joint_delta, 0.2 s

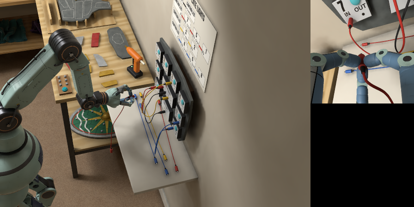R joints -14 39 131 3 -64 146, 556 131 956, 91 18 -37, -21 -58 -79, 7, tips 0 -11 132, 10 5 132, -10 6 133. Torso joints 304. Base. Camera 168 -1186 2425, 24 63 -74, 95 -31 5

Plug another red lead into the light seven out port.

R443599397686378479499t500516487i478488480m522487479 B500500500
